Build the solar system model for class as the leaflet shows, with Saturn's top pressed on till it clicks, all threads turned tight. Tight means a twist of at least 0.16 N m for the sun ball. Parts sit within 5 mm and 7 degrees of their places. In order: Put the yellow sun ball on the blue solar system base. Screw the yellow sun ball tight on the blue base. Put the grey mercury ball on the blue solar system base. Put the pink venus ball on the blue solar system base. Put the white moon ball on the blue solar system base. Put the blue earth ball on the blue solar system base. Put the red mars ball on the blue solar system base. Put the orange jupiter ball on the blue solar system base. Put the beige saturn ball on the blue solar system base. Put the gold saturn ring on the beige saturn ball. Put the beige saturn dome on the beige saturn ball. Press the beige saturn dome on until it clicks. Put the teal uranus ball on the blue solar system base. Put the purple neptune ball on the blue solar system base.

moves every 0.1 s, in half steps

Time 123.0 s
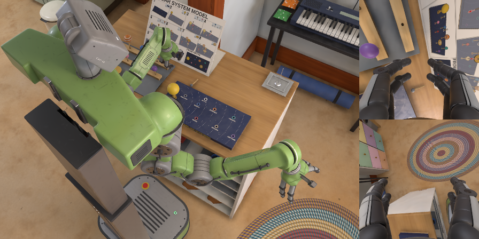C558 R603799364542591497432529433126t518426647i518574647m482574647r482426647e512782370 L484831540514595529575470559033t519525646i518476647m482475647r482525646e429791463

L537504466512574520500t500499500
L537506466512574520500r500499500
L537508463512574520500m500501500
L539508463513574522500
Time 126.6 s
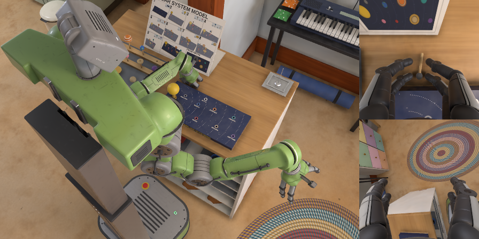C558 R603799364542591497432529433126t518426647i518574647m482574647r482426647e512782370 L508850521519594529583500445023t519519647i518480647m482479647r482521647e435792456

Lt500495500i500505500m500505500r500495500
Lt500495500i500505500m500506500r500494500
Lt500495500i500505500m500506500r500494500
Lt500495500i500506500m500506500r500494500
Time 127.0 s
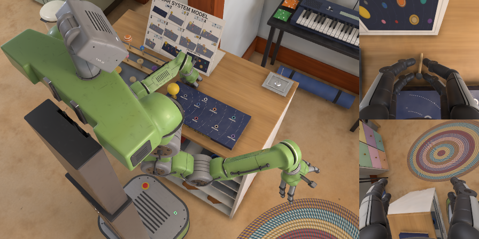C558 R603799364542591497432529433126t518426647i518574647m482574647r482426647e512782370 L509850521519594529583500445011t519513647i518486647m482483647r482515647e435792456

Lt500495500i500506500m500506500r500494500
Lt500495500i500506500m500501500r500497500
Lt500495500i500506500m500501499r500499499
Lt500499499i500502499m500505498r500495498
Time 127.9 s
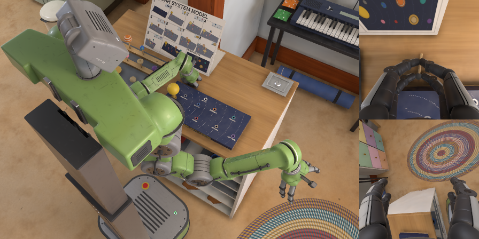C558 R603799364542591497432529433126t518426647i518574647m482574647r482426647e512782370 L509850521520594529583500445000t519506646i518494645m482486646r482513647e435792456

Lt500500499
Lt500499499i500502499
Lm500507498
hold
Lt500498500i500503499
hold
L501500498
L519484496
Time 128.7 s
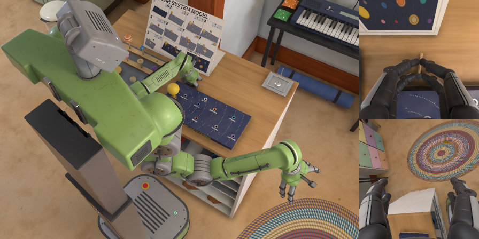C558 R603799364542591497432529433126t518426647i518574647m482574647r482426647e512782370 L509850521519594529583500445000t519507646i518494646m482485647r482513647e435792456

L546476495
L577478492i500503499
L593494489
L590500490500500500500
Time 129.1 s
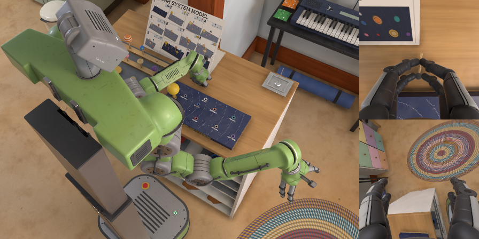C558 R603799364542591497432529433126t518426647i518574647m482574647r482426647e512782370 L523847519519594529583500445000t519507646i518494646m482485647r482513647e446787460

L570506491500498500500
L539514494
L513518498
L498512499
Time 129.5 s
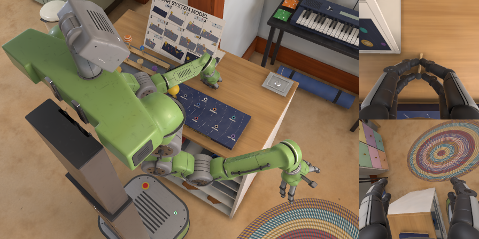C558 R604799364542591497432529433126t518426647i518574647m482574647r482426647e511782370 L534850518518594529584501446000t519507646i518494646m482485647r482513647e455782462

L497504500
hold
hold
hold
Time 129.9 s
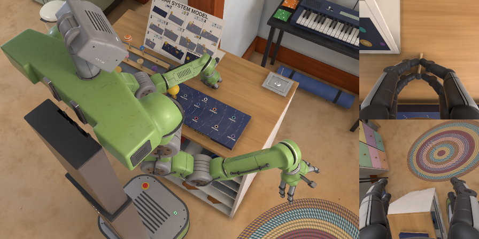C558 R603799364542591497432529433126t518426647i518574647m482574647r482426647e511782370 L534850518519594529584500445000t519507646i518494646m482485647r482513647e455782463

hold
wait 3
Lt500499499i500502499m500507498r500494498
Lt500504500i500496500m500502499r500499499
L496502499t500511501i500488501m500496500r500506500
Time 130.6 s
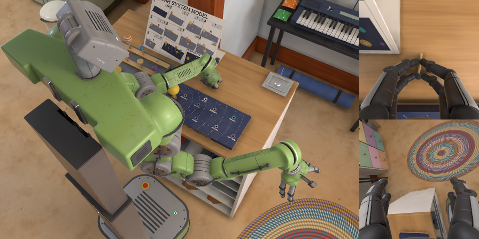C558 R603799364542591497432529433126t518426647i518574647m482574647r482426647e512782370 L534850518519594529584500445001t519509646i518492646m482485646r482513646e455782463

Lt500514501i500485501m500493500r500509500
Lm500493500r500510500
L496500499501500498500m500492501r500509501
L494500498511502493500r500508501
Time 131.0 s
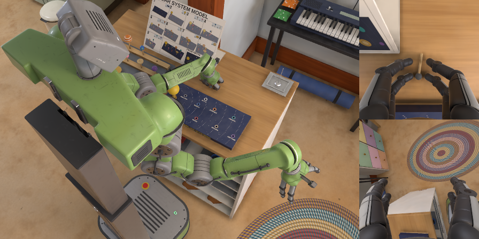C558 R603799364542591497432529433126t518426647i518574647m482574647r482426647e511782370 L534850518519594529584500445026t519521647i518479647m482480646r482520646e455782462

L493500496519504487500m500495501r500506501
L490500494525506482500
L491500492528508479500
L491500492528508479500
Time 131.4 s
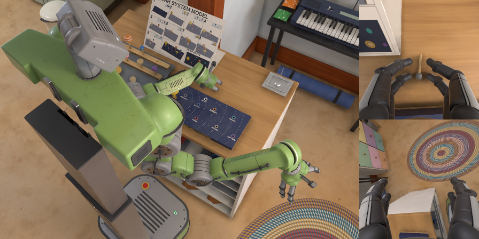C558 R603799364542591497432529433126t518426647i518574647m482574647r482426647e511782370 L533849517530585543582500442027t519522647i518478647m482477646r482525646e445789456

L491502495528508479500r500501501
L491502495527506478500r500499501
L491504495525506479500
L492504494521506484500m500500501r500498500
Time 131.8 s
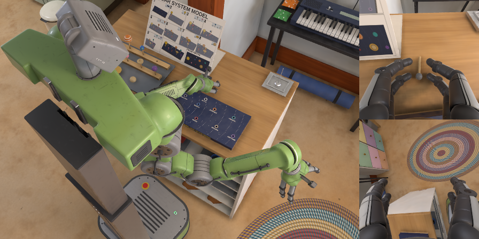C558 R603799364542591497432529433126t518426647i518574647m482574647r482426647e512782370 L533849516545569557578499438027t519522647i518478647m482476647r482525647e435795449

L494506495517504489500r500498500
L494506498511502493500m500502500r500498499
Lr500498500
Lr500497499
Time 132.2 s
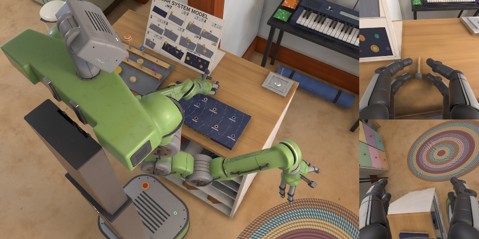C558 R603799364542591497432529433126t518426647i518574647m482574647r482426647e512782370 L533849516549563560577500437027t519522647i518478647m482476647r482523647e432797447

Lm500503500
Lm500503499
Lr500498500
Lt500497500i500503500m500505500r500497500
Lt500495500i500505500m500505500r500496500
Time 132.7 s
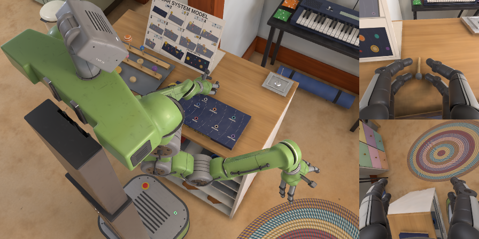C558 R603799364542591497432529433126t518426647i518574647m482574647r482426647e512782370 L533849516549563560577500437025t519520647i518479647m482478647r482521646e432797447

L494502500t500495500i500505500m500505500r500496500
Lt500495500i500505500m500506500r500495500
Lt500495500i500505500m500506500r500496501
Lt500495500i500505500m500506500r500496500
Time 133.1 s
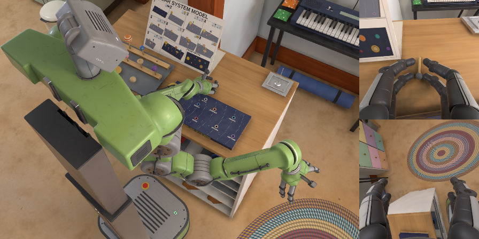C558 R603799364542591497432529433126t518426647i518574647m482574647r482426647e512782370 L532849516549563560577501437012t519514647i518485647m482481647r482516647e432797447

Lt500495500i500505500m500507499r500495500
Lt500495500i500505500m500507499r500494500
Lt500495500i500505500m500507499r500495500
Lt500495500i500505500m500501500r500500499
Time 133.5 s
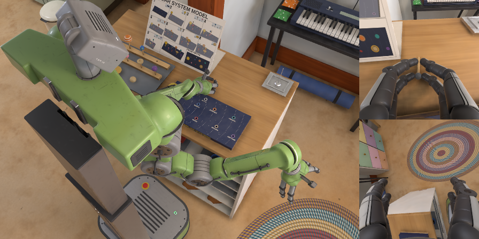C558 R603799364542591497432529433126t518426647i518574647m482574647r482426647e512782370 L532848516549563560577500437001t519508647i518491647m482484648r482513647e432797447

Lt500496500i500506500m500501499r500500499
Lt500497498i500505498m500508497r500493497
Lt500493496i500511494m500515495r500485495
Lt500498498i500504497m500508498r500492498
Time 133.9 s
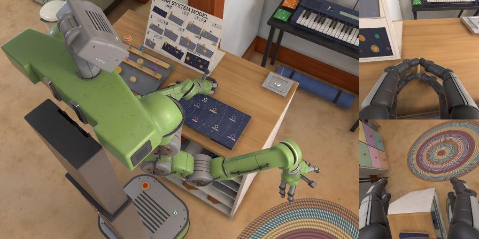C558 R603799364542591497432529433126t518426647i518574647m482574647r482426647e512782370 L532849516549563560577500437000t519506646i518494646m482484647r482512647e432797447

Li500503498
hold
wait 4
L494500500
L494494500
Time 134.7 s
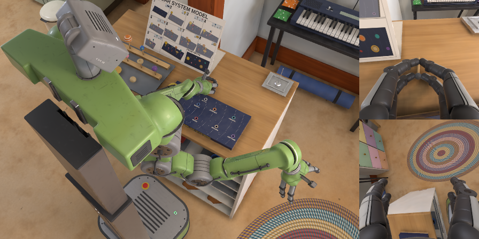C558 R603799364542591497432529433126t518426647i518574647m482574647r482426647e512782370 L532848516549563560577500437000t519506646i518493646m482484647r482512647e432797447

L497484500
L497474500
L497464500
L497460500
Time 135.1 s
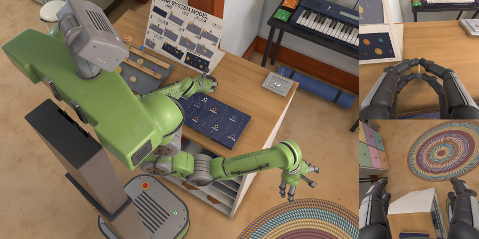C558 R603799364542591497432529433126t518426647i518574647m482574647r482426647e512782370 L532844516549563560577500437000t519506646i518493646m482484647r482512647e431797447

L497468500
hold
hold
hold
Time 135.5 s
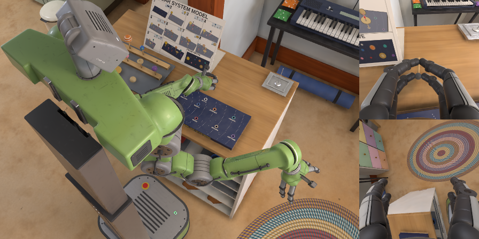C558 R603799364542591497432529433126t518426647i518574647m482574647r482426647e512782370 L532840516549563560577500437000t519506646i518493646m482484647r482512647e431796447

Lt500504499i500496500
hold
Lt500505499
Lt500507500i500496499
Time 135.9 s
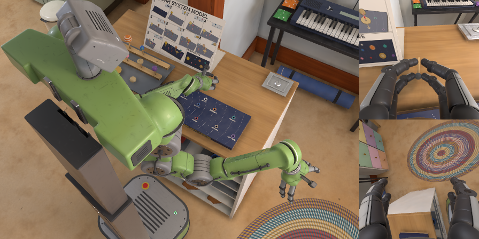C558 R603799364542591497432529433126t518426647i518574647m482574647r482426647e512782370 L532840516549563560577500437005t519511645i518490646m482484647r482512647e431796447

Lt500508501
Lt500509501i500496499
Lt500510501i500495500
hold
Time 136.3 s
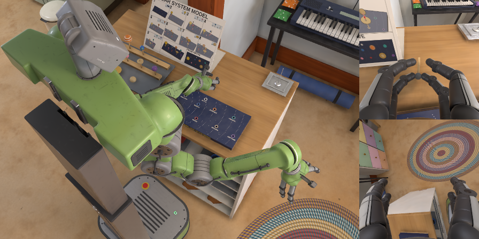C558 R603799364542591497432529433126t518426647i518574647m482574647r482426647e512782370 L532840516549563560578500437021t519523646i518485645m482484647r482512647e431796447

hold
hold
hold
Lt500504500i500493501m500506499r500492497
Lm500508497
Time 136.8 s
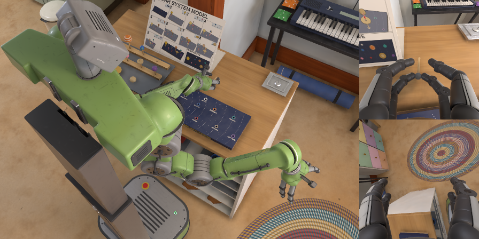C558 R603799364542591497432529433126t518426647i518574647m482574647r482426647e512782370 L532840516549563560578500437030t519527646i518481646m482484648r482512647e431796447

Li500493501m500508497
Li500493501
Li500494500
Li500495500
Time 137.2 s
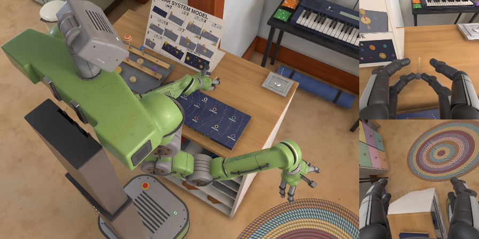C558 R603799364542591497432529433126t518426647i518574647m482574647r482426647e512782370 L532840516549563560578500437040t519529646i518473646m482484647r482512647e431796447

hold
hold
hold
L497486497481482482500
L495472493464464465500
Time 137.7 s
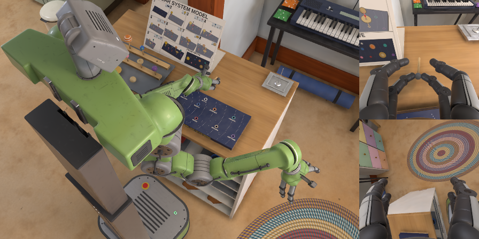C558 R603799364542591497432529433126t518426647i518574647m482574647r482426647e512782370 L532840516549564559580494440041t519529646i518471646m482484647r482512647e431796447

L491468489455456457500
L488476487454454458500
L487480484453454460500
L490482484453454463500
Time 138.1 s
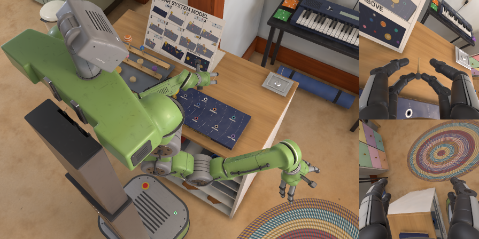C558 R603799364542591497432529433126t518426647i518574647m482574647r482426647e512782370 L530834513550567554586454477042t519529646i518471646m482484647r482512647e429797446

L489486483453452463500
L489488483453450463500
L489490483453450466500
L489490483453450466500
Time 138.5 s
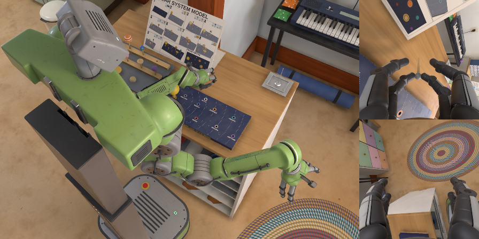C558 R603799364542591497432529433126t518426647i518574647m482574647r482426647e512782370 L529832509551572548570433525042t519529646i518471646m482484647r482512647e428797446

L487492481452448467500
L487492481452448470500
L487494484454448471500
L487494484454446471500
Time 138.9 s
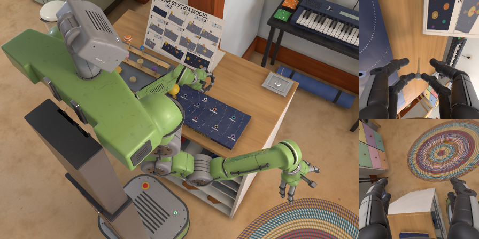C558 R603799364542591497432529433126t518426647i518574647m482574647r482426647e512782370 L527831505550575542537437568042t519529646i518471646m482484647r482512647e426797446

L487496481452444473500
L488494480452444473500
L487496478454444474500
L484496479454444477500
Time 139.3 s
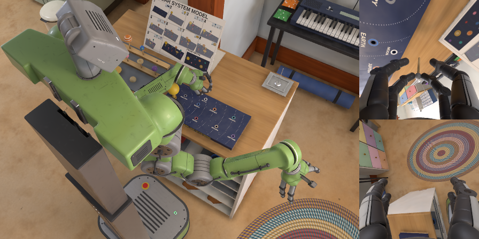C558 R603799364542591497432529433126t518426647i518574647m482574647r482426647e512782370 L524830501550579536493462592042t519529646i518471646m482484647r482512647e425797445

L484496476453444478500
L484498473454444480500
L480500465462452483500
L477504459469466487500
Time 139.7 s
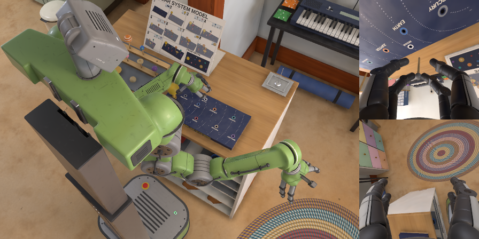C558 R603799364542591497432529433126t518426647i518574647m482574647r482426647e512782370 L521830495548582530454495589042t519529646i518471646m482484647r482512647e423798444

L482510466482484493500
L488518477
L493516489
L495508496
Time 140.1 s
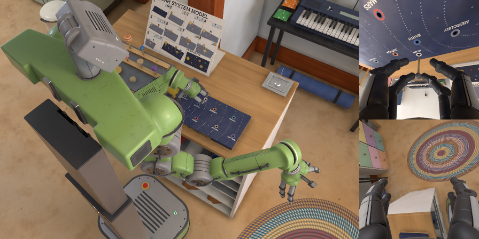C558 R603799364542591497432529433126t518426647i518574647m482574647r482426647e512782370 L519833489549583527447503585042t519529646i518471646m482484647r482512647e419798442

L498500499
L498500499
hold
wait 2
L493498496499500502500
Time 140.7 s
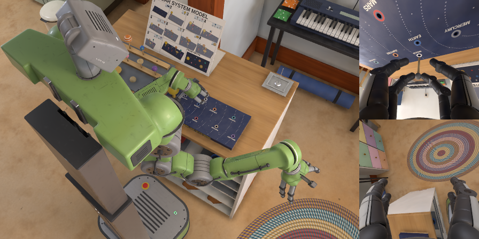C558 R603799364542591497432529433126t518426647i518574647m482574647r482426647e512782370 L519833489549583527448503585042t519529646i518471646m482484647r482512647e419798442

L488500492497500503500
hold
L496504499499500502500
L500504500
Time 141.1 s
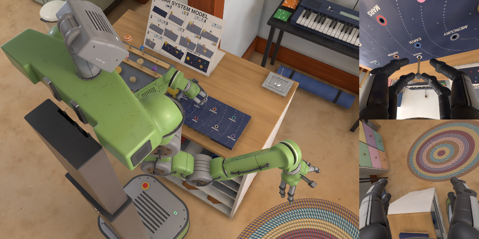C558 R603799364542591497432529433126t518426647i518574647m482574647r482426647e512782370 L518834488548584526448503585042t519529646i518471646m482484647r482512647e419798441

L502504501
L503502503
L500502503
hold
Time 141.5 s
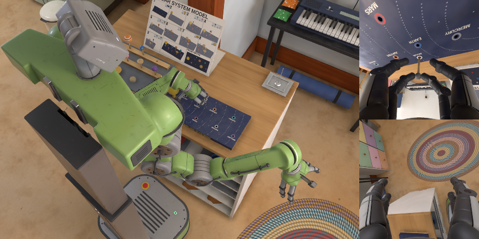C558 R603799364542591497432529433126t518426647i518574647m482574647r482426647e512782370 L519835489547584526448503585042t519529646i518471646m482484647r482512647e420798442

hold
hold
L499500502
L502502504
L503502505
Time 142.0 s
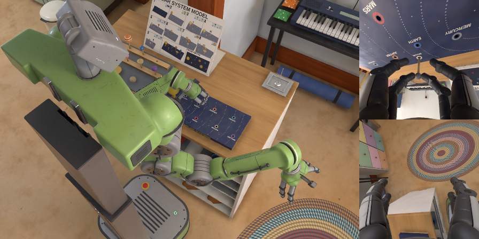C558 R603799364542591497432529433126t518426647i518574647m482574647r482426647e512782370 L519835489547584526448503585042t519529646i518471646m482484647r482512647e420798442

L502504504
L502504504
L502502501
L500500500
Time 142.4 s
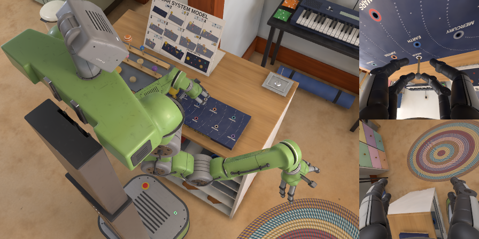C558 R603799364542591497432529433126t518426647i518574647m482574647r482426647e512782370 L520836490547584526448503585042t519529646i518471646m482484647r482512647e421798442

hold
L497502500
L496502499
L496502499
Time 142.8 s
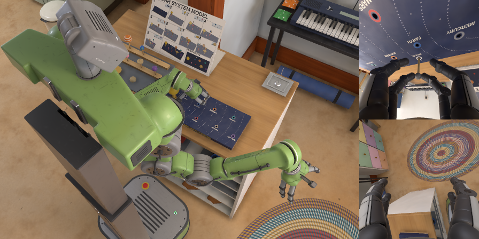C558 R603799364542591497432529433126t518426647i518574647m482574647r482426647e512782370 L520837490547584526448503585042t519529646i518471646m482484647r482512647e421798442

hold
hold
hold
L497502500
L496506499
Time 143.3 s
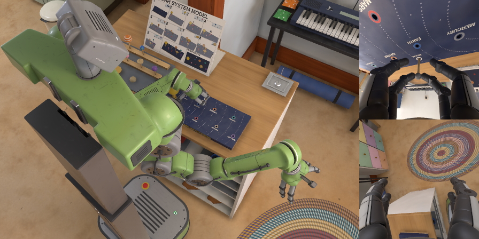C558 R603799364542591497432529433126t518426647i518574647m482574647r482426647e512782370 L520837490547584526448503585042t519529646i518471646m482484647r482512647e421798442

L496508499
L497510500
L497510500
L497510500
